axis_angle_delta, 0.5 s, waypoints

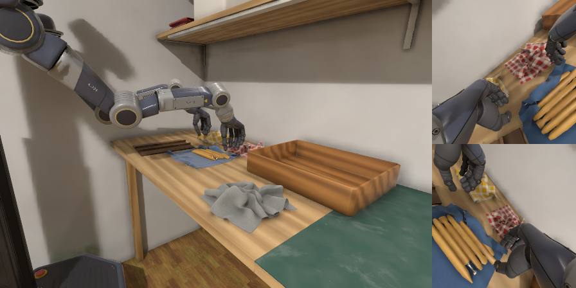R 687 -114 814, 0 0 -100, 85 52 0, 34, tips 15 21 125, 21 70 126, 4 70 125, -13 72 122, -27 73 110. L 652 76 832, 1 -5 -100, -100 -7 0, 17, tips 15 -32 123, 21 -64 125, 4 -64 125, -12 -66 122, -28 -68 109. Base. Camera 226 -893 1070, 44 86 -27, 89 -46 1

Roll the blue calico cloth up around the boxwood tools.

right position: 2.2 -0.2 -0.6; rotation: 0.01 0.00 1.00 6.4; gripper: 2.3; thumb: 0.0 0.8 -0.1; index: 0.0 -0.4 0.0; middle: 0.0 -0.4 0.0; ring: 0.0 -0.6 0.0; little: 0.0 -0.5 0.0
left position: 1.1 -3.6 -1.8; rotation: -0.09 -0.99 -0.08 0.1; gripper: 2.1; thumb: 0.0 0.3 0.1; index: 0.0 -0.1 0.0; middle: 0.0 0.0 0.0; ring: 0.0 0.0 0.0; little: 0.0 0.0 0.0
